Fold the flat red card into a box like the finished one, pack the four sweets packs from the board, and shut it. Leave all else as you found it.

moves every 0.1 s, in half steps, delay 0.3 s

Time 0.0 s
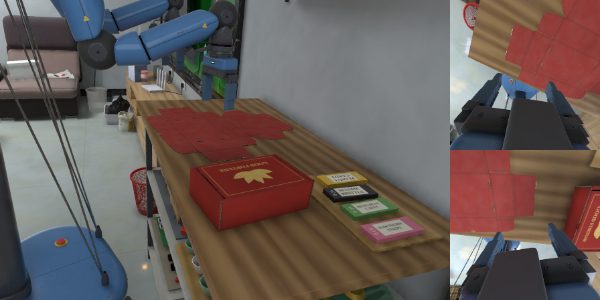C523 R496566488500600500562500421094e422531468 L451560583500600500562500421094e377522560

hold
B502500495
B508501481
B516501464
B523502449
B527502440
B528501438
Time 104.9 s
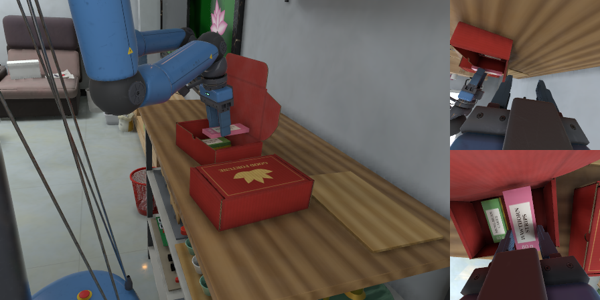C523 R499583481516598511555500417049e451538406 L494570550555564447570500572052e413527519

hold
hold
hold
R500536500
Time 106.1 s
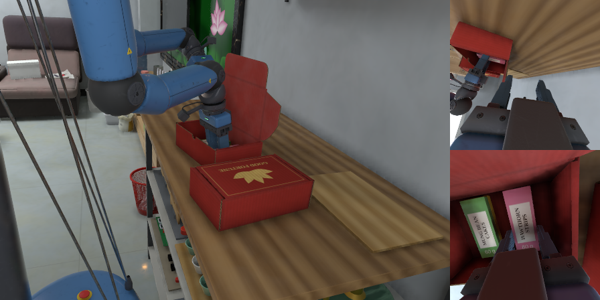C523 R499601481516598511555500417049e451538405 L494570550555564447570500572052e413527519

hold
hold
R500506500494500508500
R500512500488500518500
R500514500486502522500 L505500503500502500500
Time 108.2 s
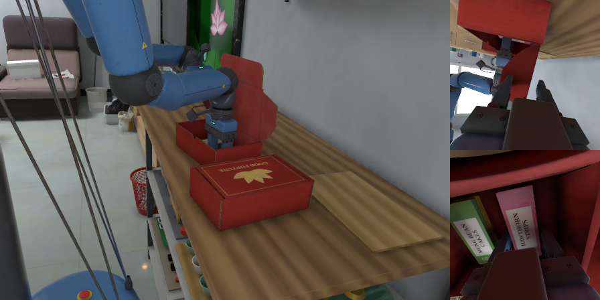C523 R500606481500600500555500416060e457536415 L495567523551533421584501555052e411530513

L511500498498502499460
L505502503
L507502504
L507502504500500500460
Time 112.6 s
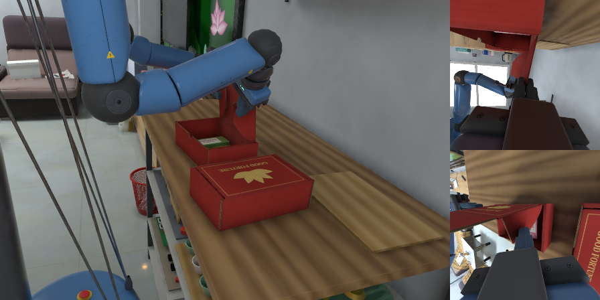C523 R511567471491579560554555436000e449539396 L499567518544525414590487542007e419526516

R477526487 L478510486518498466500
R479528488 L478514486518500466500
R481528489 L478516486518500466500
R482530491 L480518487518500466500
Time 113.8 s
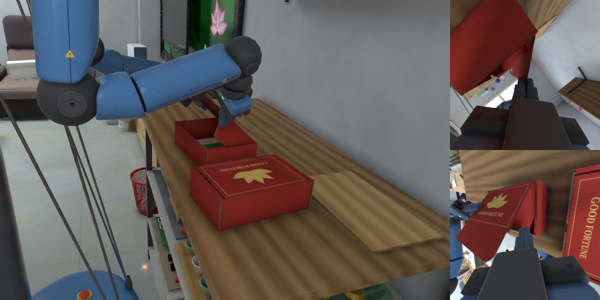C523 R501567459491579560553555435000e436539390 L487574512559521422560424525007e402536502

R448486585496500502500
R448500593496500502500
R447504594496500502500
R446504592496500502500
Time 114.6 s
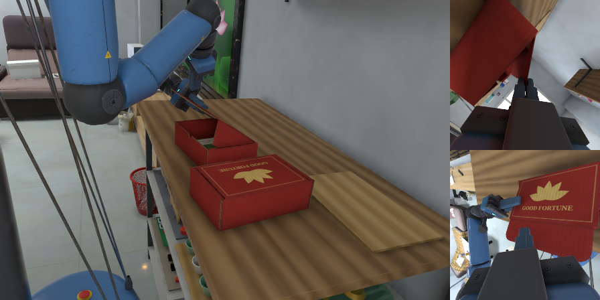C523 R477555493490582556552552432000e446539396 L486577511562519424549415520007e400536500

R471544500
R483550489
R491552492
R498550496
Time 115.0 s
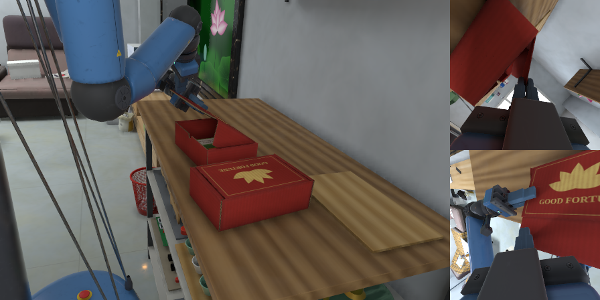C523 R467563500490583555551552431000e445539397 L485577511562518423549415520007e400536500

R504544501
R513542506
R521544509
R526540512 L500496500499500502500
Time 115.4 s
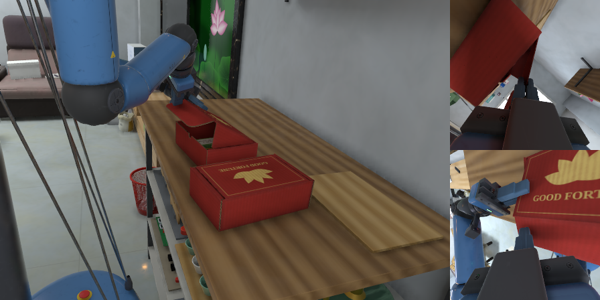C523 R466571500490582556551553432000e444539394 L486578510562518424549415519007e400536500

R529534514 L495500497501500498500
R519528511 L492508494505500489500
R508526503 L490514493508500484500
R499526497 L490518493511500481500
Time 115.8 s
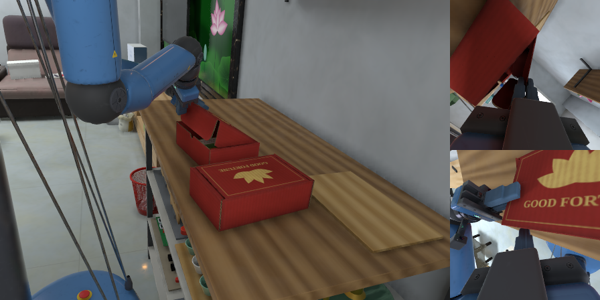C523 R470578502489583555551552432000e445539395 L486577511562518424549415519007e400536501

R494526494 L490518493511502483500
R497516498 L492512494507502490500
L495506497
hold
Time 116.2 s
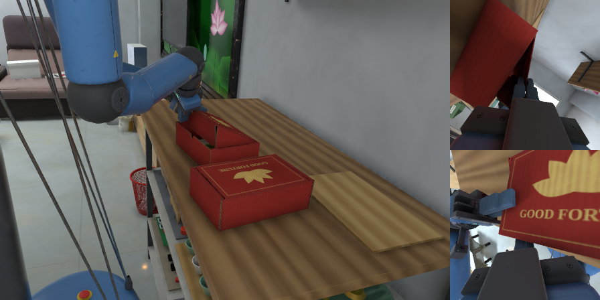C523 R470585502489583555551552432000e445539396 L485580510565515425536408512007e399537500

hold
R489472476 L497504498500500500500
R479442452 L497504498501500498500
R495428446 L497502498
R524426453
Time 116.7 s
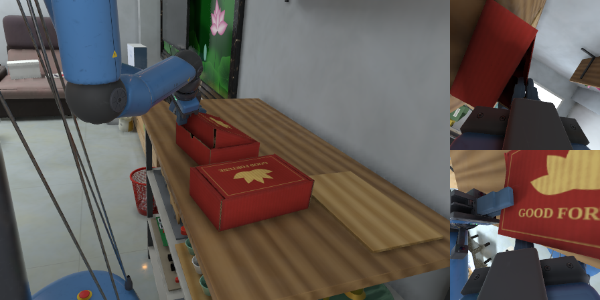C523 R469585501489583555551552431000e444539393 L485581510565515426534407512007e399537500

R555448467
R578478480
R579510490
R564532494 L500502500500502500513
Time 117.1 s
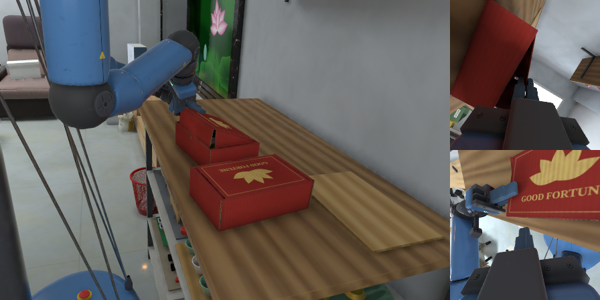C523 R471570490490583555551552432000e442539389 L484581510565515426534406511007e399537500

R536528497
hold
hold
R500500500 L498498503
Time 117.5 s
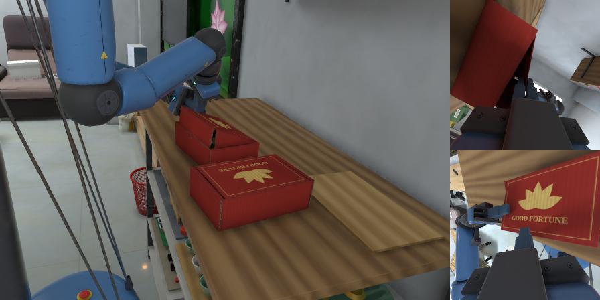C523 R485572488489583555551552432000e444539393 L484581510565515426534406511007e399537500

R500502500 L487498523
R500506500 L473498547
R500508500 L462498571
R500510500 L456500581500500500540
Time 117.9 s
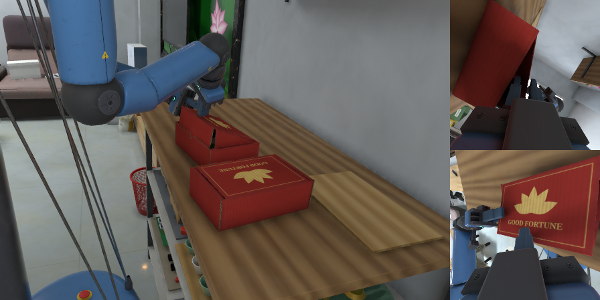C523 R486573488489583555551552432000e444539394 L484581511565515425534407511020e399536501

R498512499 L464492568500500500540
R498518499 L474486545499500502540
R495528497 L479482534499500502540
R493538496 L479480534500500500540
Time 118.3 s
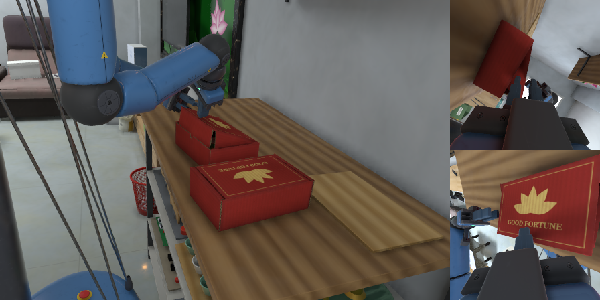C523 R486575488489583555551552432000e444539393 L475581526565514426533406511020e401534511

R493540496 L481480535501500498537
R495536497 L482482534
R497528498 L488490521
R498518499
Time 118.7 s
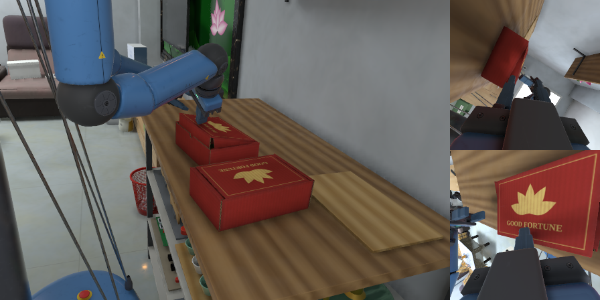C523 R485581488490583555551552432000e443539391 L471577534565514426534407511055e400532515

R500508500
hold
hold
hold
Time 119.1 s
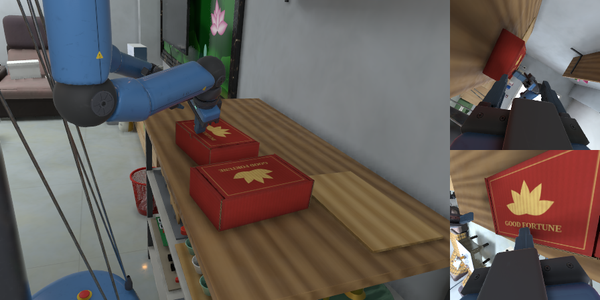C523 R484586487490583555551552432000e442539391 L469575538565514426533406511071e400532516

R508462484500500500540
R520428463500500500540
R534440434500500500540
R544470412498500499540
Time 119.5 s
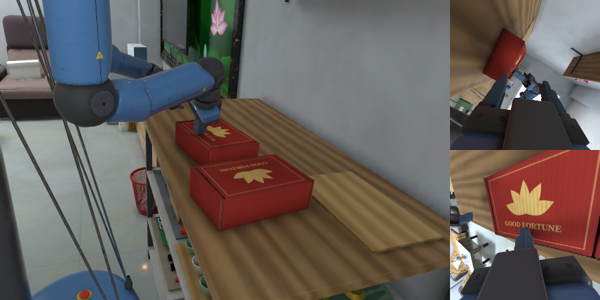C523 R485584486489583555551552432000e442539391 L469575538565514426533406511071e400532516

R548484402500500500540
R551488402500500500540
R552488400498500499530
R549488408
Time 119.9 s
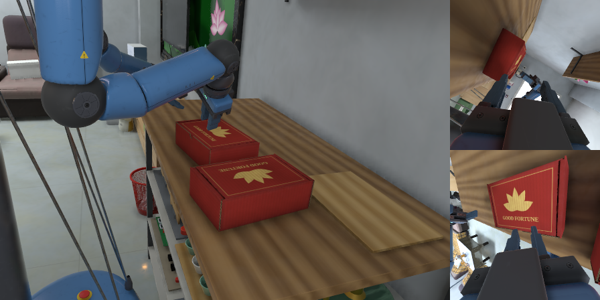C523 R494574469490583555551552432040e437539388 L469575538565514426533406511071e400532516

R531494443
R511498481
hold
hold
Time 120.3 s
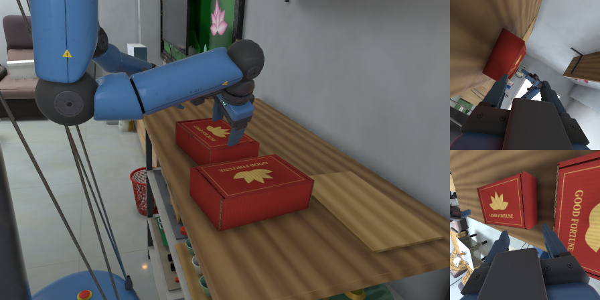C523 R503572451490583555551552432070e436539390 L469575538565514426533406511071e400532516

hold
hold
hold
hold
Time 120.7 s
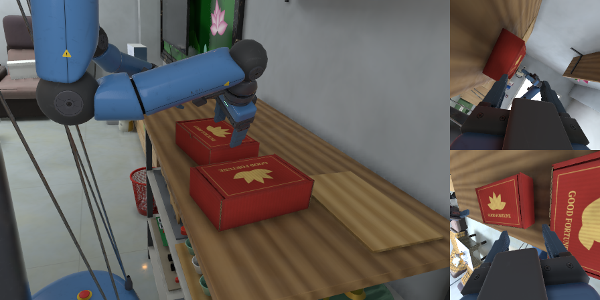C523 R503572451490583555551552431070e436539391 L469575538565514426533406511071e400532516

hold
hold
hold
hold
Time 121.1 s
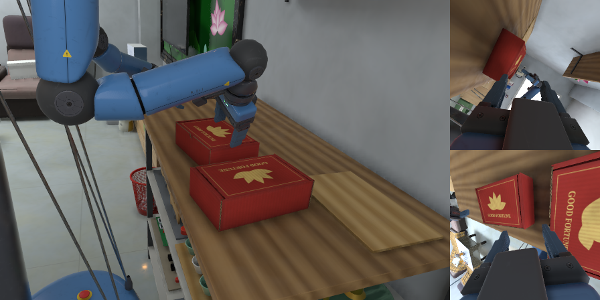C523 R503572451490583555551551431070e436539391 L469575538565514426533406511071e400532516

hold
hold
hold
hold
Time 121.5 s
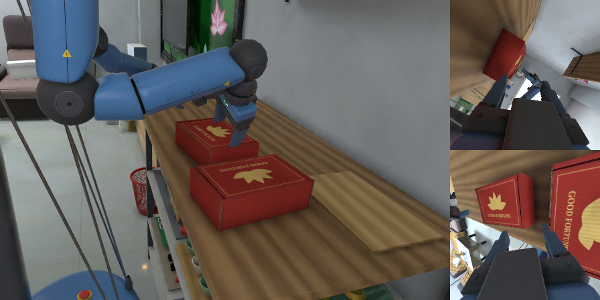C523 R503572451490583555551551431070e436539391 L469575538565514426533406511071e400532516

done
